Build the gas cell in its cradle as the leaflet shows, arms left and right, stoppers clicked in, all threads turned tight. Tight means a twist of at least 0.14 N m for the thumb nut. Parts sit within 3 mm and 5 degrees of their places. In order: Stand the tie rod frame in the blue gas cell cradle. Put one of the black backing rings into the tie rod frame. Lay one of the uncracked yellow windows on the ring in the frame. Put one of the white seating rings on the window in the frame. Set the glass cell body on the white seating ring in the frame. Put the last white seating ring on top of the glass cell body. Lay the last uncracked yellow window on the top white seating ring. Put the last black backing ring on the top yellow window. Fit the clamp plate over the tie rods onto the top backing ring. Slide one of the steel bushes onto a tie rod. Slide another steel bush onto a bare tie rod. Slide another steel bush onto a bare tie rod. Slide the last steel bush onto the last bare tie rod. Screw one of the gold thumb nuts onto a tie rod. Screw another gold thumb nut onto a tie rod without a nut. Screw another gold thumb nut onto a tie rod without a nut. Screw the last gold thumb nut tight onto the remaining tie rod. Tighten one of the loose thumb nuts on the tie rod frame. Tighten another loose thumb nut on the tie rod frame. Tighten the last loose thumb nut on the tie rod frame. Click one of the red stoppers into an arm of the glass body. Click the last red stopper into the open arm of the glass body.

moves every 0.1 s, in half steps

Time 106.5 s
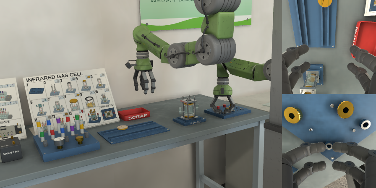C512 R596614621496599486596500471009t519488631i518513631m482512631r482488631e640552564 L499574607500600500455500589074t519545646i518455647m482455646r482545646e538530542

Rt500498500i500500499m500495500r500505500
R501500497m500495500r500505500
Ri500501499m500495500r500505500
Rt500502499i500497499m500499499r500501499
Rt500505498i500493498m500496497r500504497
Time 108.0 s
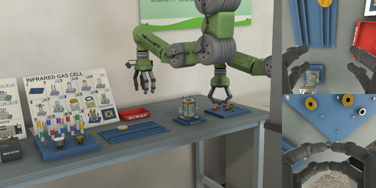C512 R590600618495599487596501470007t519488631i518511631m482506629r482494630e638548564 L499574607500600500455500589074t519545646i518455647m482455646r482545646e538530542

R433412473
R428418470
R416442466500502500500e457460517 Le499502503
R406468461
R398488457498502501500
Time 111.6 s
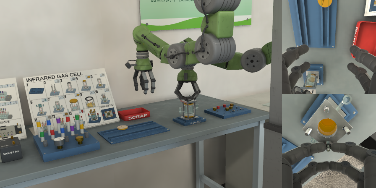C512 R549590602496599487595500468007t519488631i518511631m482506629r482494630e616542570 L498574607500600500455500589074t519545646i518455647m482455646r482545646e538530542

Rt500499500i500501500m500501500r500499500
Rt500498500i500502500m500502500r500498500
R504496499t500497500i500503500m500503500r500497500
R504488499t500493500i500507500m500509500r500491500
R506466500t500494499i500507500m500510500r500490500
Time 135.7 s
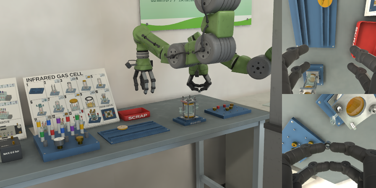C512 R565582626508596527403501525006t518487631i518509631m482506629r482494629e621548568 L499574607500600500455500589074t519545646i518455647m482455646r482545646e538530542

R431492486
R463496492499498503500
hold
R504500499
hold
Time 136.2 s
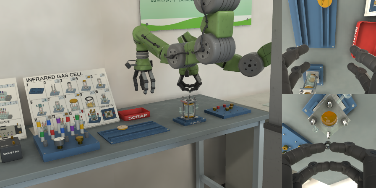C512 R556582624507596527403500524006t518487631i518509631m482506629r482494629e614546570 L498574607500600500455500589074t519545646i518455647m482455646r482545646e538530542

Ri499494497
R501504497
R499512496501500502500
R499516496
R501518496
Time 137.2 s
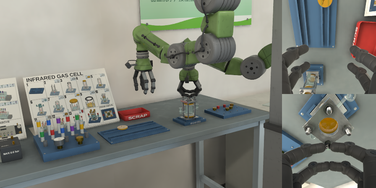C512 R555589624506596527403500524006t518488631i518510631m482506629r482494629e615549569 L498574607500600500455500589074t519545646i518455647m482455646r482545646e538530542

Ri498493496
Ri498493496
Ri498493496
Rt500504498i499495497
R501500497t500501499i500498499m500499499r500501499
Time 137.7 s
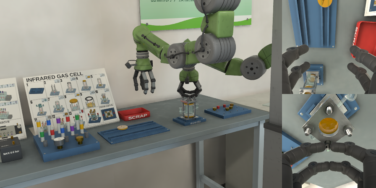C512 R555590624506596527403499524006t519488631i518510631m482506629r482494629e616549569 L498574607500600500455500589074t519545646i518455647m482455646r482545646e538530542

R502502499t500499500i500501500m500501500r500499500
Rt500498500m500501500
R504500499t500497500i500503500m500502500r500498500
R504496499t500497500i500503500m500503500r500497500
R504488499t500495500i500507500m500507500r500492500
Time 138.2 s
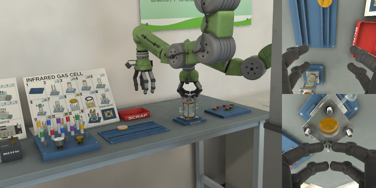C512 R556590624506596527403499524012t519484631i518512631m482509630r482491629e616550569 L498574607500600500455500589074t519545646i518455647m482455646r482545646e538530542

R506466500500496500500t500492501i500510500m500512501r500487501
R514450504500484500500t500495500
R538462517497456499500m500507501
R563488529494426500500
R576504535493408498500
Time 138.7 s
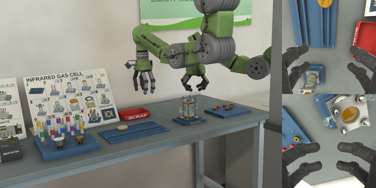C512 R564583628496597524401499487027t519478631i518522631m482520631r482479631e622549569 L498574607500600500455500589074t519545646i518455647m482455646r482545646e538530542

R576510535493402498500m500501500r500499500
R566530532494402496500
R554548528494400496500i500500499
R546564522496400495500
R543566521498400494500
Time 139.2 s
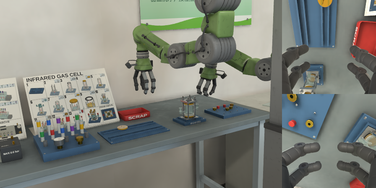C512 R578594636483598509448499415027t519479631i518522630m482521631r482478631e633552570 L499574607500600500455500589074t519545646i518455647m482455646r482545646e538530542

R543568519498402494500
R541564520500404494500
R533558516500416494500
R523548511502432495500
R514528504501460497500
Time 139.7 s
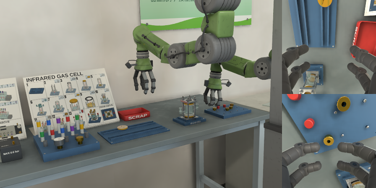C512 R586609640486599497518499402027t519479631i518522630m482521631r482478631e634551575 L499574607500600500455500589074t519545646i518455647m482455646r482545646e538530542

R506508498502484499500
hold
R501498497
R501500497t499503500i500498500m500497500r500503500
R497506497t499505500i500495500m500495500r500505500
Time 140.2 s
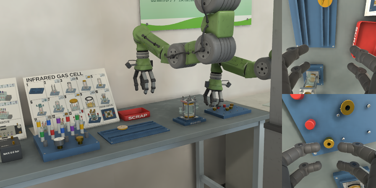C512 R587610640486599497521500402025t518480631i518521630m482520631r482480631e634552575 L499574607500600500455500589074t519545646i518455647m482455646r482545646e538530542

R494512496t500505500m500495500r500505500
R496514495i500495500m500495500r500505500
R499510496t500503500i500495500m500495500r500505500
R499506498i500495500m500495500r500505500
Rt500503500i500495500m500495500r500505500
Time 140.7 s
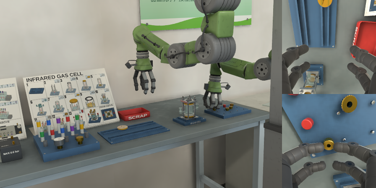C512 R585612639487599497521500402014t518485631i518515630m482513631r482487631e634552575 L499574607500600500455500589074t519545646i518455647m482455646r482545646e538530542

Rt500498500i500500501m500495500r500505500
Rm500495500r500505500
Ri500501500m500495500r500505500
R502500499m500495500r500505500
Rt500503499i500497499m500498499r500502499
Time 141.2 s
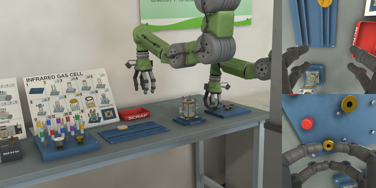C512 R586612639487599497521500402016t518483631i518515630m482507631r482493631e634552575 L499574607500600500455500589074t519545646i518455647m482455646r482545646e538530542

Rt500505498i500494498m500496497r500504497
Rt500506498i500493497m500495496r500505496
hold
R501498497i500493497
R501490497r500504498
R501476497500496500500
R498456494500474500500
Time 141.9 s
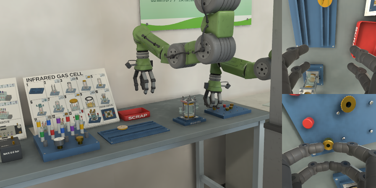C512 R586610639486599497522500402012t518485631i518514631m482506630r482494630e634552575 L499574607500600500455500589074t519545646i518455647m482455646r482545646e538530542

R494442489500446500500t500505497i500492496m500495497r500505497
R487438481500424500500t500506497i500491496m500494497r500506497
R481440475500408500500t500507496i500490495m500492496r500508496
R477440470500402500500
R478440467500400500500
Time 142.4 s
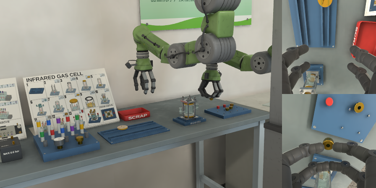C512 R582595634491599490578501437012t518485631i518514631m482506630r482494630e630545577 L499574607500600500455500589074t519545646i518455647m482455646r482545646e538530542

R478440467500400500500
R479440469499400498500
R475446466497400499500
R473456461498402501500
R468474452500402500500
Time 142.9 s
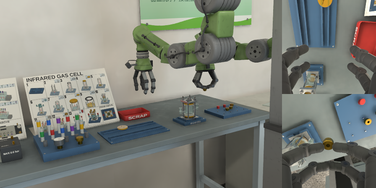C512 R576582626502599486598500520012t518485631i518514631m482506630r482494630e625532577 L499574607500600500455500589074t519545646i518455647m482455646r482545646e538530542

R464488445500400500500
R461498442500400500500
R461498444498404501500
R466500451498416501500e485476480 Le499502503
R473500461500432500500
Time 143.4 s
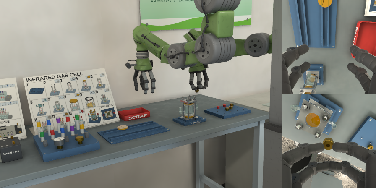C512 R566580612512599493549500587012t518485631i518514631m482506630r482494630e620525570 L498574607500600500455500589074t519545646i518455647m482455646r482545646e538530542

R486500477500460500500
R497500491
hold
R504498499
hold
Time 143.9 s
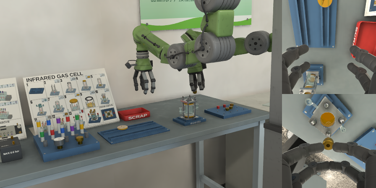C512 R564581609513599495533500595012t518485631i518514631m482506630r482494630e620524569 L498574607500600500455500589074t519545646i518455647m482455646r482545646e538530542

R502502499501500502500
R499508498
R499512498
R502510499
R502510499
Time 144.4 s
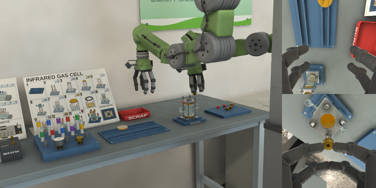C512 R564583609513599495533500595012t518485631i518514631m482506630r482494630e620525569 L498574607500600500455500589074t519545646i518455647m482455646r482545646e538530542

R502510499500498500500
R502508499
R502508499
R504510499
R504508499
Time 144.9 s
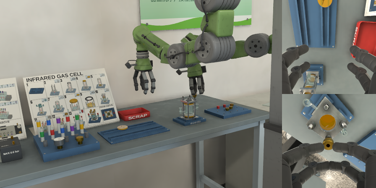C512 R564585610513599495532500595012t518485631i518514631m482506630r482494630e620527569 L498574607500600500455500589074t519545646i518455647m482455646r482545646e538530542

R504506499
R502502499
hold
hold
R499500492500548500500
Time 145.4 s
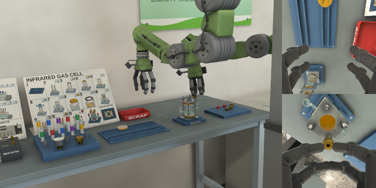C512 R564586610513599495532500595012t518485631i518514631m482506630r482494630e620527569 L499574607500600500455500589074t519545646i518455647m482455646r482545646e538530543

R495500487500596500500t500509495i500486493m500489494r500510494
R490500484500620500500t500510494i500486492m500489493r500511493
R487500488500622500500
R487500492500622500500i500485492
R486500496500622500500
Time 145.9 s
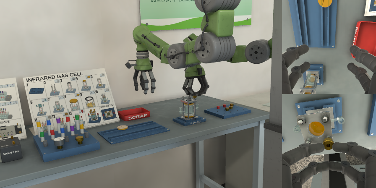C512 R561586606503599487596500527012t518485631i518514631m482505630r482494630e621534569 L499574607500600500455500589074t519545646i518455647m482455646r482545646e538530542

R485500499500620500500
R486500503500620500500
R488500508500622500500
R489500510501622502500
R492500513501620502500
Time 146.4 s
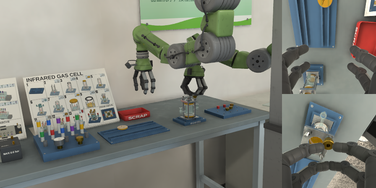C512 R556586608490599491569500428012t518485631i518514631m482505630r482494630e623543569 L498574607500600500455500589074t519545646i518455647m482455646r482545646e538530542

R495500515500620500500
R499500515498622501500
R502500516500622500500
R505500515500622500500
R509500514500622500500
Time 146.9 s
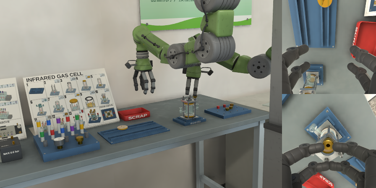C512 R555586612488599504469500405012t518485631i518513631m482505630r482494630e623548567 L498574607500600500455500589074t519545646i518455647m482455646r482545646e538530542

R515500512501622502500
R516500509500620500500
R517500507500620500500
R519502506500620500500
R522500501500622500500
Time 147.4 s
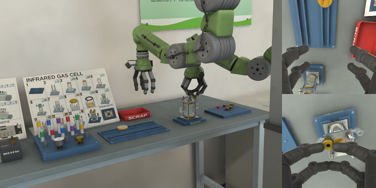C512 R559586615498599513402500483012t518485631i518514631m482505630r482494630e621550567 L498574607500600500455500589074t519545646i518455647m482455646r482545646e538530542

R522500497500622500500
R519500493500620500500
R518500490500620500500
R514500487500620500500
R512500485500620500500
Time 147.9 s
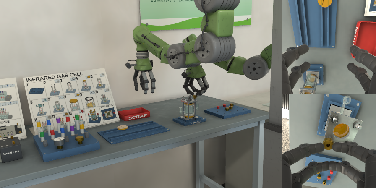C512 R563586614510599508439500579012t518485631i518514631m482505630r482494630e618549569 L499574607500600500455500589074t519545646i518455647m482455646r482545646e538530542

R509500482500620500500
R506500481500612500500
R504500486500574500500
R502500495
hold
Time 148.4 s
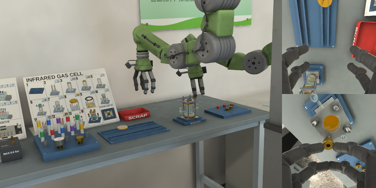C512 R564586610513599499510500600012t518485631i518514631m482505630r482494630e618544570 L499574607500600500455500589074t519545646i518455647m482455646r482545646e538530542

hold
Rt500508496i500489494m500491495r500509495
R502498499500492500500t500503498i500496498m500497498r500503498
R502498506500452500500t500499500i500501500m500501500r500499500
R500498511500410500500t500498500
R498498513500386500500t500497500i500502500m500502500r500498500
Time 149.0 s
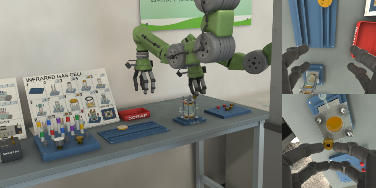C512 R564586612513599503479500598014t518485631i518514631m482507630r482493630e618544569 L498574607500600500455500589074t519545646i518455647m482455646r482545646e538530542

R496498514500382500500t500497500i500503500m500502500r500498500
R491498512500382500500t500496500i500505500m500506500r500494500
R488498508500382500500t500500499i500503500m500508500r500492500
R486498507500382500500i500500499m500507500
R487500505501384502500t500502499
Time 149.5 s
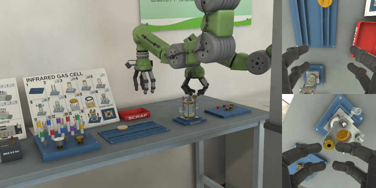C512 R561586615505599512404501529020t518482631i518518631m482514630r482485630e621544567 L498574607500600500455500589074t519545646i518455647m482455646r482545646e538530542

R487498500501384502500t500502500
R485498495501382502500i500499500
R487498492500382500500
R488500489500382500500
R492500488500382500500
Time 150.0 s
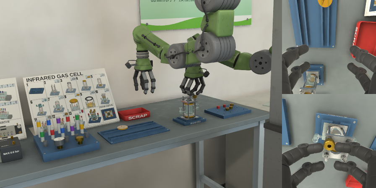C512 R557586614491599510427500431017t518484631i518517631m482516630r482484630e624544566 L499574607500600500455500589074t519545646i518455647m482455646r482545646e538530542

R493498486501382502500
R497498484501384502500
R500498483500384500500
R504498482500382500500
R507498483500382500500
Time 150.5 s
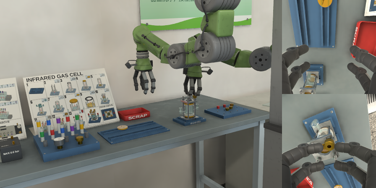C512 R555586610487599497523500403017t518484631i518517631m482516630r482484630e624540567 L499574607500600500455500589074t519545646i518455647m482455646r482545646e538530542

R509500484500382500500
R512498485500382500500
R515498488501382502500
R518498492501382502500
R520500495500382500500
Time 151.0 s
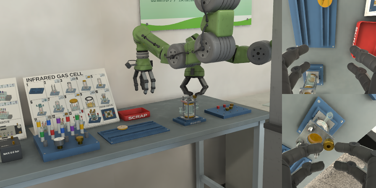C512 R558586607496599487596501472017t518484631i518517631m482516630r482484630e623533569 L498574607500600500455500589074t519545646i518455647m482455646r482545646e538530542

R518498498500382500500
R517498500500382500500
R517498505500382500500
R515498507500382500500
R514498510500382500500
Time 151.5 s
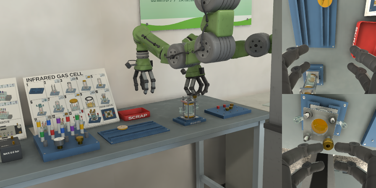C512 R563586608509599490572501570017t518484631i518517631m482516630r482484630e620525569 L498574607500600500455500589074t519545646i518455647m482455646r482545646e538530542

R511500513500382500500
R509498514500390500500e499496496
R505498509500430500500
R503500501500472500500
hold
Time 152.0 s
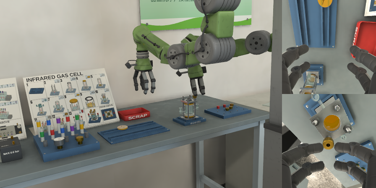C512 R564586611514599499506501600017t518484631i518517631m482516630r482484630e620523568 L498574607500600500455500589074t519545646i518455647m482455646r482545646e538531543

hold
Rt500503500i500497500m500497500r500503500
R504498499500502500500t500505500i500495500m500495500r500505500
R504498499500504500500i500495500
R504500499503506501500t500499500i500499500m500495500r500505500
R503500497502510499500i500500499m500495500r500505500
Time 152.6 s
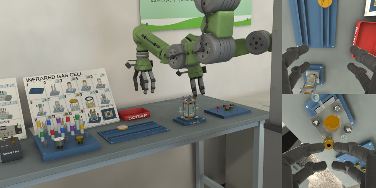C512 R564586610513599499508500600013t518486632i518514631m482511631r482489630e620524568 L498574607500600500455500589074t519545646i518455647m482455646r482545646e538531543

R502500495500522500500m500495500r500505500
R499500492500560500500m500495500r500505500
R497500486500598500500t500501499i500498499m500499499r500501499
R493500486500618500500t500505498i500494497m500495497r500504497
R489500487501624502500r500504497
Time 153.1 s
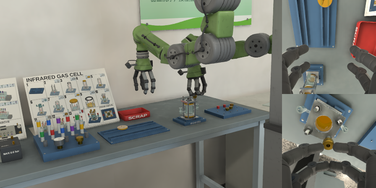C512 R563586608511599491564500577013t518485631i518514630m482507630r482493630e620527569 L498574607500600500455500589074t519545646i518455647m482455646r482545646e538531543

R488500489501626502500t500506498i500493497m500495497r500505497
R487500492500626500500t500506497i500492497m500495497r500505497
R486500496500624500500i500491496m500494497r500506497
R485500501500624500500t500507496m500494496r500507496
R487500505500624500500i500490495m500493496
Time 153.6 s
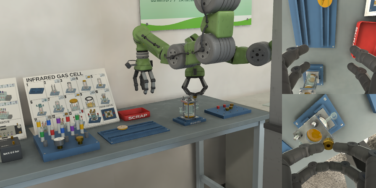C512 R559586606497599487597500476013t518485631i518514631m482506629r482494629e622536569 L498574607500600500455500589074t519545646i518455647m482455646r482545646e538531543

R488500508500624500500t500508495i500489494m500492495r500508495
R491502512500624500500
R492500513501626502500t501509495i500487493m500491494r500510494
R497500516501624502500
R502500516500624500500
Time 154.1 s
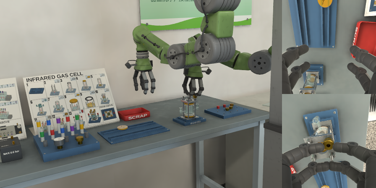C512 R555586610487599498522501402013t519485631i518514631m482506629r482494629e624545567 L498574607500600500455500589074t519545646i518455647m482455646r482545646e538531543

R505502515498624501500
R507502514500626500500e497510497
R512502515500626500500e497504497
R515502512500624500500
R520502508500624500500
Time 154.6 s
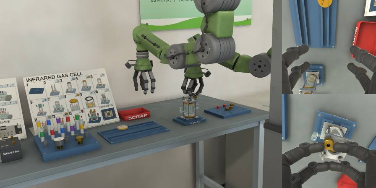C512 R557586614492599510422500437013t519486631i518514631m482506629r482494629e623547566 L498574607500600500455500589074t519545646i518455647m482455646r482545646e538531543

R521500505500624500500
R520500502500624500500
R520502497500624500500
R521502493500624500500
R519500489500626500500
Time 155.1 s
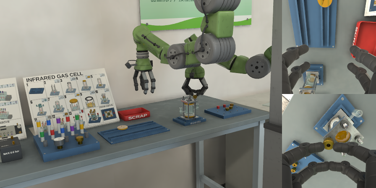C512 R562587615505599512409500541012t519486631i518514631m482506629r482494629e620548567 L499574607500600500455500589074t519545646i518455647m482455646r482545646e538531543

R514502487500626500500
R512500485499624498500
R509500482499624498500
R507500483500616500500
R504500488500576500500
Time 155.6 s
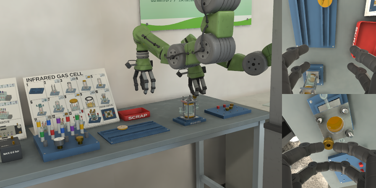C512 R564587611513599500495500600012t519486631i518514631m482506629r482494629e618545569 L499574607500600500455500589074t519545646i518455647m482455646r482545646e538531543

hold
hold
hold
Rt500505497i501493496m500495497r500505497
R502498499500492500500t500501500i500499500m500499500r500501500
R502498506500452500500t500499500i500501500m500501500r500499500
